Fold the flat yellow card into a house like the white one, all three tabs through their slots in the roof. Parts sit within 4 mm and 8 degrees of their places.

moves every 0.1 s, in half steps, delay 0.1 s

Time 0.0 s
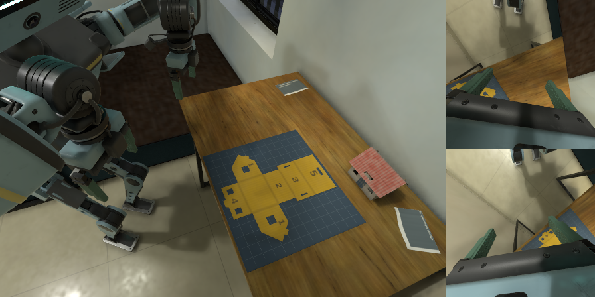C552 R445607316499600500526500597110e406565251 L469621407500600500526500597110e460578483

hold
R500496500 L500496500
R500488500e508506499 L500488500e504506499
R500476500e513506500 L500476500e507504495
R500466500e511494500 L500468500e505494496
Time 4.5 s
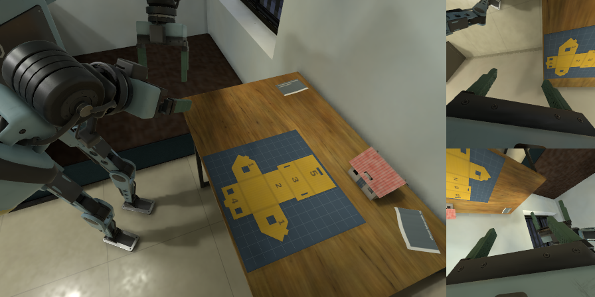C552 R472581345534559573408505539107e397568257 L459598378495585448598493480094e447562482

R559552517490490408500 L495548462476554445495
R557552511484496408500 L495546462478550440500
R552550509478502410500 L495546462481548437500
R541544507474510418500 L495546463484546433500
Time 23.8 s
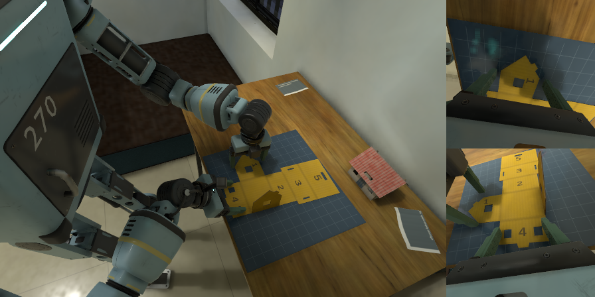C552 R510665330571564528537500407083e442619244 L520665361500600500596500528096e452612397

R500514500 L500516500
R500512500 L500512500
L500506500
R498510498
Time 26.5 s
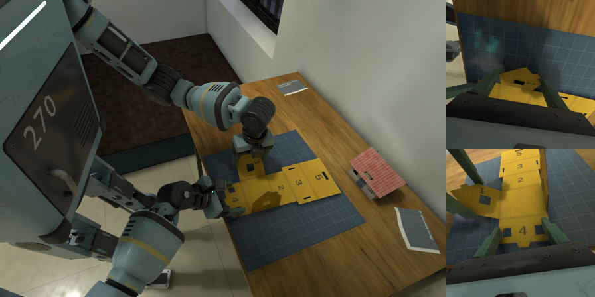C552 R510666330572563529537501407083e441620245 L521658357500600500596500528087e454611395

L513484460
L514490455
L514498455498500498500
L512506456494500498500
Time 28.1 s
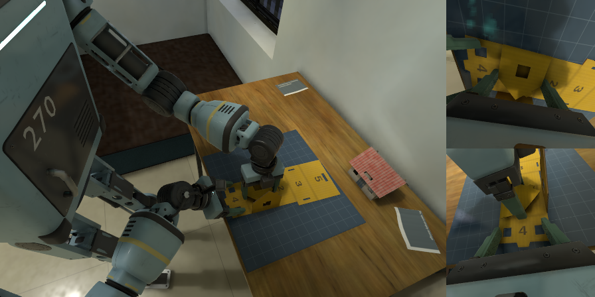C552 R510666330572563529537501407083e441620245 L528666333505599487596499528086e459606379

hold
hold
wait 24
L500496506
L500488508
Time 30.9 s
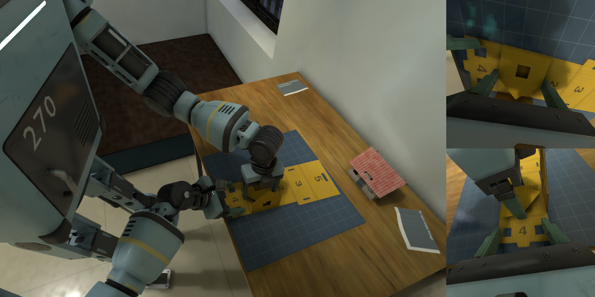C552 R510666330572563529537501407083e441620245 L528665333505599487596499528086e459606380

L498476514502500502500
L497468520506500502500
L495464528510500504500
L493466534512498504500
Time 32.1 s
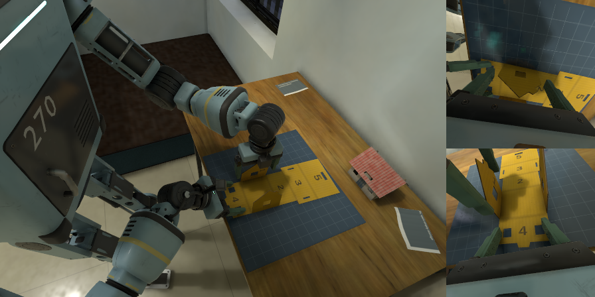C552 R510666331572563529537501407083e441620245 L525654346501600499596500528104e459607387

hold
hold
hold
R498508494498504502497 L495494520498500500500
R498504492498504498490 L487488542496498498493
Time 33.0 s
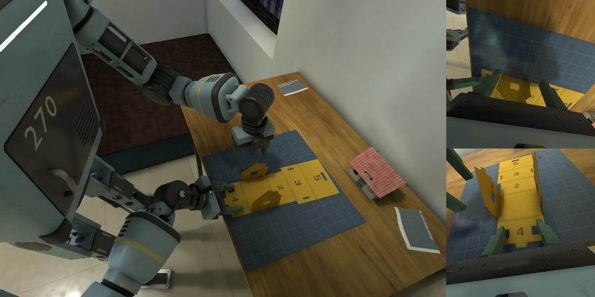C552 R510662329577558526532500405064e438621244 L521650360505600492589499545074e451613398

R508470486503508482500 L501492524484422495500
R514472486501504480493 L501490520482418497476
R517476483499502480500 L497492516476416499500
R523480483497500478494 L494496512470412499494
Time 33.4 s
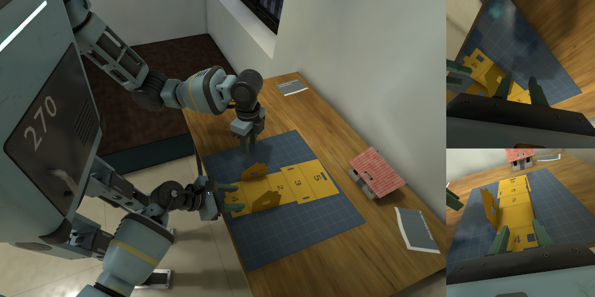C552 R513656325586546523528497404048e436621243 L521647365515597483547508588035e443618395

R525482485497500478500 L492500508466410503500
R525482485497498478495 L492500504462410507493
R524484485497498482500 L492500502458410511500
R518490489498500486500 L492502502460416513500
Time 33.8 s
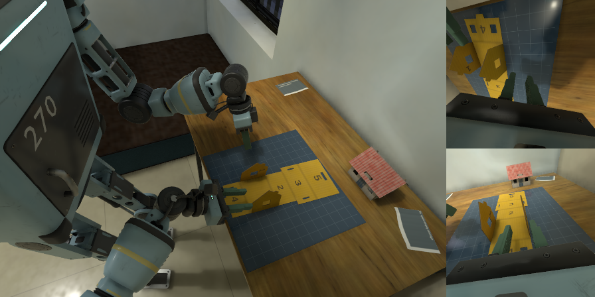C552 R518652322592533523528490404037e436620241 L519647367526591469481536591022e432623385

R510494496498500492500 L494502502474448507500e476506491
L498502502492482502500e489506540
R500500500 Le500504556
Le504502554
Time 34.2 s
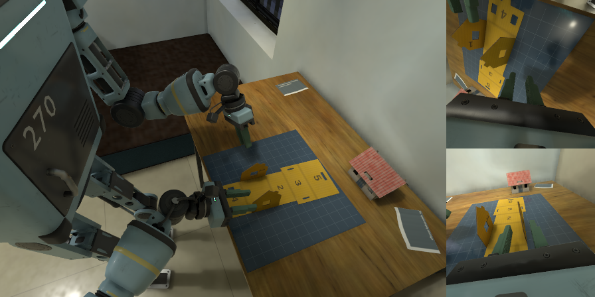C552 R520651321593529523527488405037e436620241 L519647367530589466459545579022e429624388

L500500500496494502494e500502552
R504498498500500496500 L496498500476462509500e482506515
R506496498 L492500502457432518491
R504498498500500498500 L490500502447420522500e460510445
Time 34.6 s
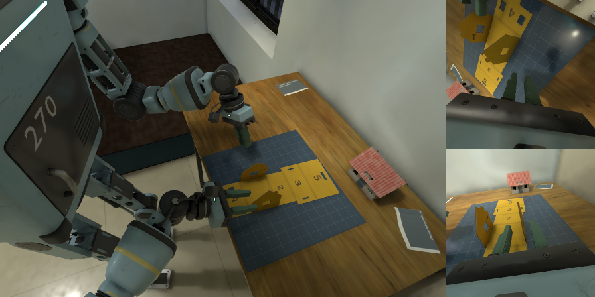C552 R520651321593528523527488405037e436620241 L518647368534585459437553557009e426625391

L490500504445420526500e461508467
L490502504443422530500e464506493
L492500506445428530491e466506501
L492500504453444526500e472506505
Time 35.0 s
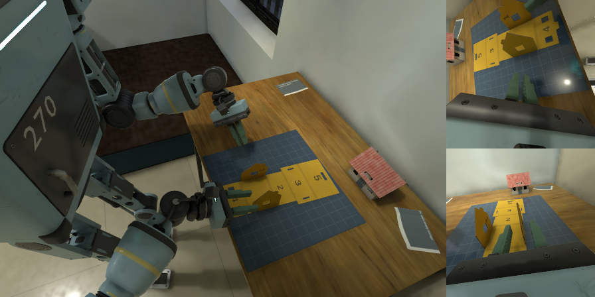C552 R521651321593528523527487405037e436620241 L516647369544573448412546489000e418627387

L494500502465462519500e482504499
L498500502482480511500
hold
hold
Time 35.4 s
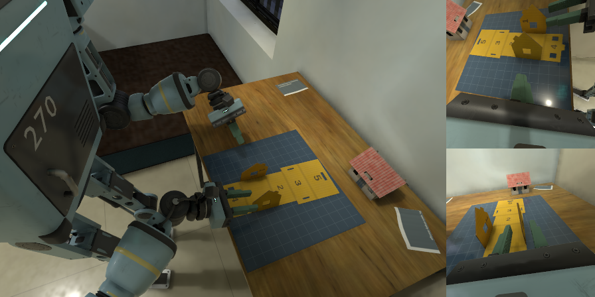C552 R520651321593528523527487405037e436620241 L515646369547568444412534467000e416627386

R512502504500500500495
R526504507500500500487
R542506511
R550510512502500500496
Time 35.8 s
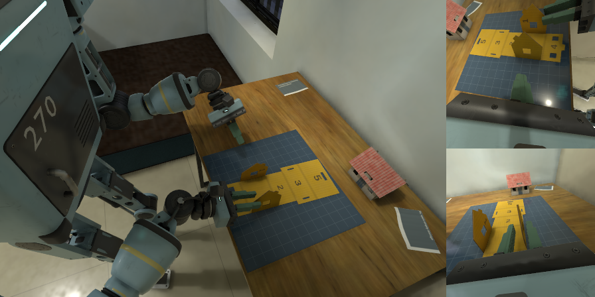C552 R526651322593527523527487405024e439620244 L515647369547569445412534467000e416627386

R544508512
R532506509
R516502505
hold
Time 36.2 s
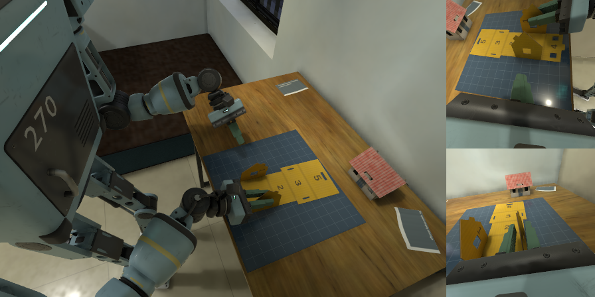C552 R533653324593527523527488404020e444619248 L515647369547569445412534467000e416627386

hold
R500500498500500500480
hold
hold
hold
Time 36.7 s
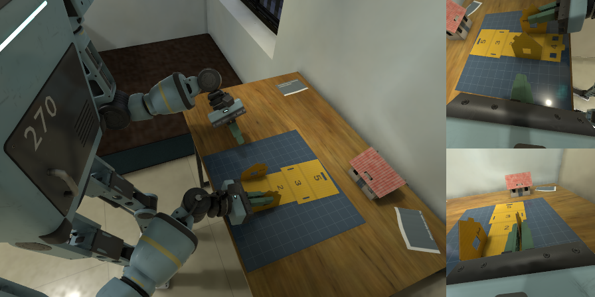C552 R533653324593527523527488404002e444619248 L515647369547569445412534467000e416627386

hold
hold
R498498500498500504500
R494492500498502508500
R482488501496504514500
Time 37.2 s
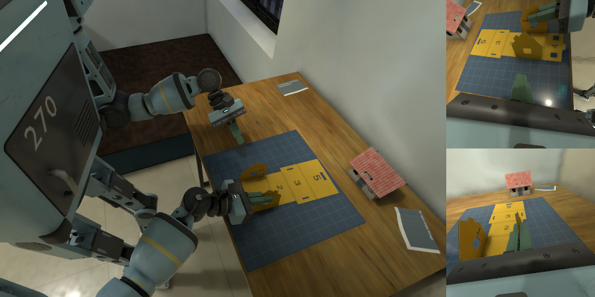C552 R533652324593530522527488404002e444619247 L515647369547569445412534467000e416627386

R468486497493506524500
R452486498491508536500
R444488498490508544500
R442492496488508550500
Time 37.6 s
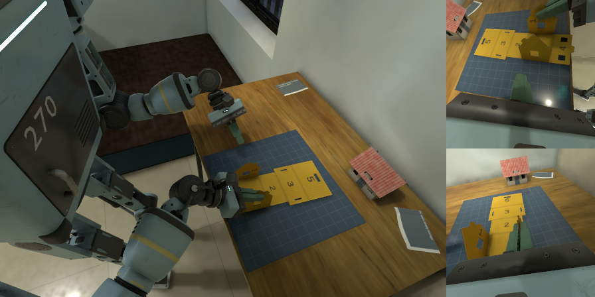C552 R523649323583553515525489404003e445618246 L515647369547569445412534467000e416627386

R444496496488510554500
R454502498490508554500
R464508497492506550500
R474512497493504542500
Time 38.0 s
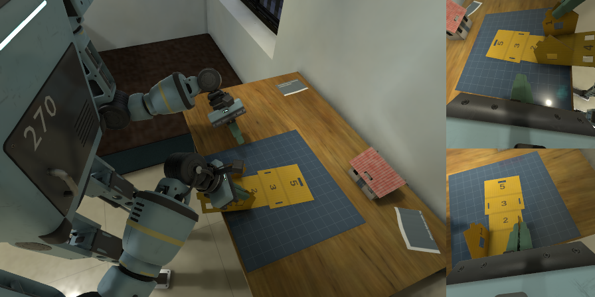C552 R514648323559580506523490403002e449617251 L515647369547569445412534467000e416627386

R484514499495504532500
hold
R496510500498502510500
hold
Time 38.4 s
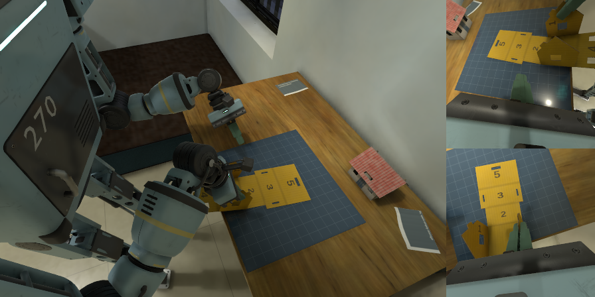C552 R512648323549587503523491403002e452617254 L515647369547569445412534467000e416627386

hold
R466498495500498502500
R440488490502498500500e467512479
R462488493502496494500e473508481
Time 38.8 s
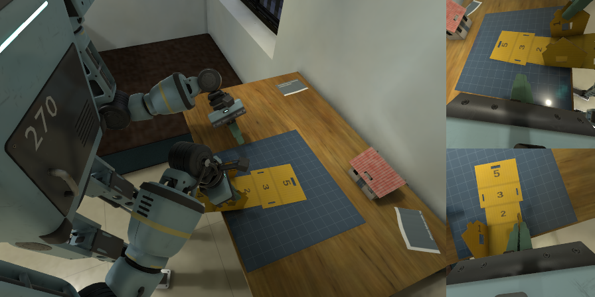C552 R505647322549587504524491403002e448618251 L515647369547569444412534467000e416627386

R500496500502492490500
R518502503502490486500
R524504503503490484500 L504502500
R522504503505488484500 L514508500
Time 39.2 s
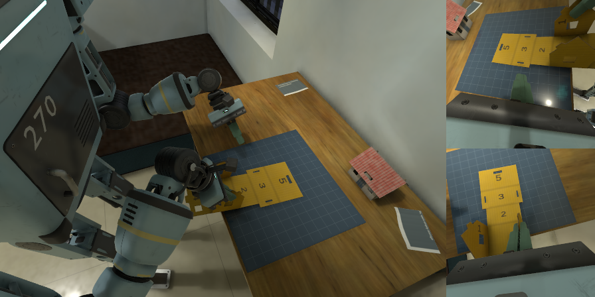C552 R506647322555583508529490405002e447618249 L515647369547569445412534467000e416627386

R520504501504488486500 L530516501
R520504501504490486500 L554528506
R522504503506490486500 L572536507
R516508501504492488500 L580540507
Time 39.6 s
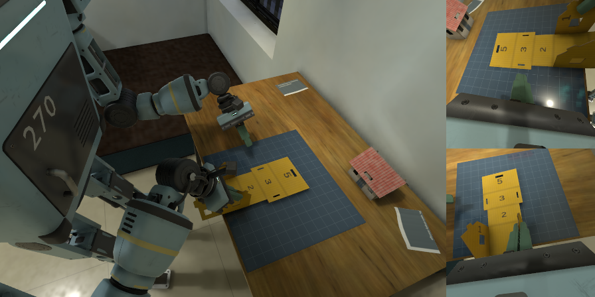C552 R511648322563576516536490407002e447617244 L524651370547569444412534467000e422626387

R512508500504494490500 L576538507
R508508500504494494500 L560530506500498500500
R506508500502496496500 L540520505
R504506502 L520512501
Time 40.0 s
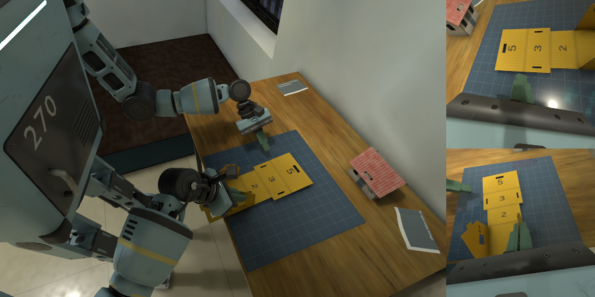C552 R514650323567571521540490409002e446616241 L540659371547569444412533467000e438621390

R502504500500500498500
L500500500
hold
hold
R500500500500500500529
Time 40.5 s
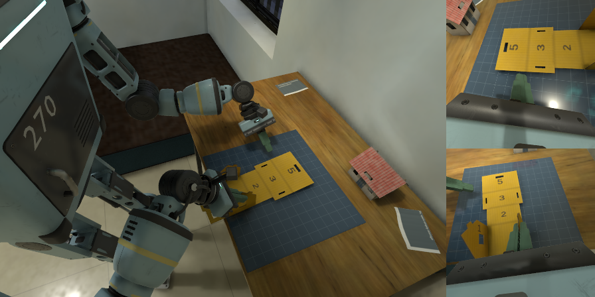C552 R514650323568570521540489409002e446616241 L541659371547569445412533467000e438620390

hold
hold
hold
R498500500502500498500
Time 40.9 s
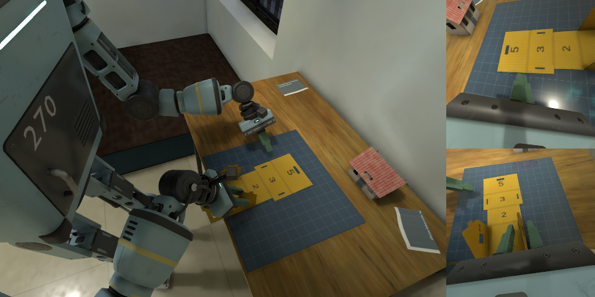C552 R514650322568570521540489409031e446616241 L540659371547569445412534467000e438620390

R492500498506498488500
R484500493509496476504
R474498487515494461500
R468496487516494453500
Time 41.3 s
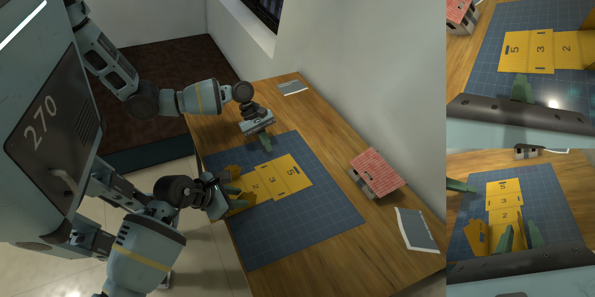C552 R512650322574563525540489409035e442617238 L541659371547569445412533467000e438620390

R468496489515494457500
R476496493513496468500
R488498496507496482500
hold
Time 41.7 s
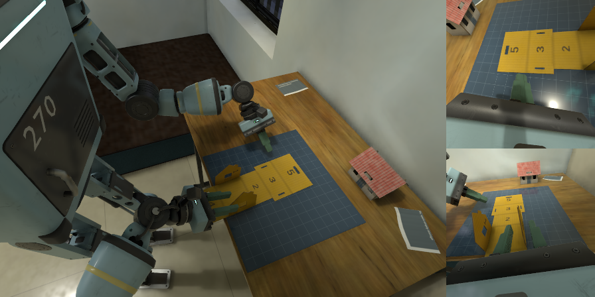C552 R506649320587536534540487409035e427619232 L540659371547569445412533467000e438620390

hold
hold
L500500500
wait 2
R510504504500500500497
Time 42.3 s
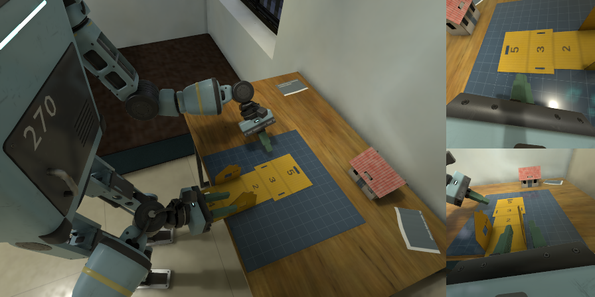C552 R506649319588533535541487410035e426619231 L541659371547569445412533467000e438620390

R520508507502502498489
R534514513504502496500
R543516517504500496497
R539514515504500498500
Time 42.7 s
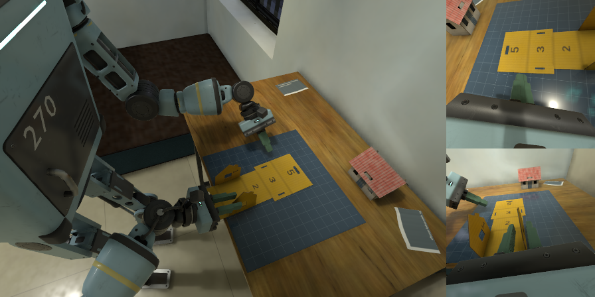C552 R512652322589530535540488409021e429620236 L541659371547569445412533467000e438620390

R524510511
R512506506502500500500
hold
hold
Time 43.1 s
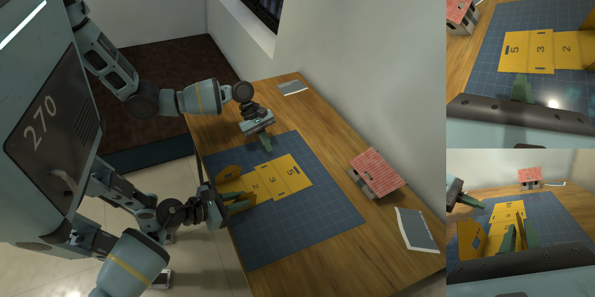C552 R516653324589529535540489409021e431621239 L541659371547569445412534467000e438620390

R498500500500500500480
hold
R500500500
hold
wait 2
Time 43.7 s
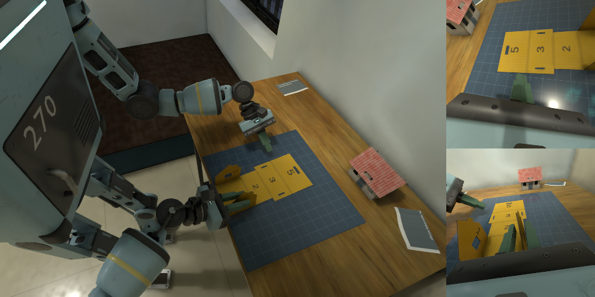C552 R516653324589529535540489409009e431621239 L541659371547569445412533467000e438620390

hold
hold
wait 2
R500496500498500502500
R500492500496502506500
